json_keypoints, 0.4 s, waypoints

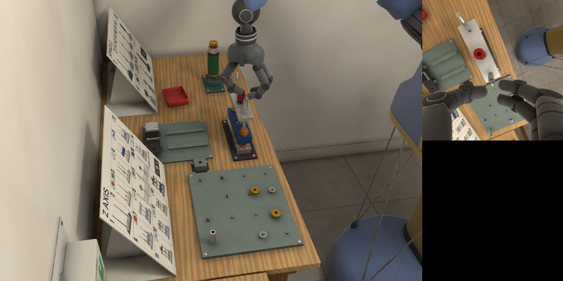R 677 -146 229, -4 5 -100, -88 47 6, 18, tips 0 -21 159, 15 19 160, -15 19 161. Base. Camera 961 932 976, -12 -76 -64, -99 16 0
{"arm": {"points": [682.4, -152.2, 349.1, 694.1, -155.2, 228.2, 660.7, -137.4, 230.5], "thumb": [0.0, -21.1, 158.6], "index": [15.2, 19.4, 160.3], "middle": [-15.2, 19.2, 160.5]}, "base": [0.0, 0.0, 0.000]}

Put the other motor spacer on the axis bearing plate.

{"arm": {"points": [706.0, -10.3, 314.1, 719.9, -15.6, 193.4, 684.7, 3.4, 195.1], "thumb": [0.0, -22.3, 158.6], "index": [15.2, 20.7, 160.3], "middle": [-15.2, 20.5, 160.5]}}
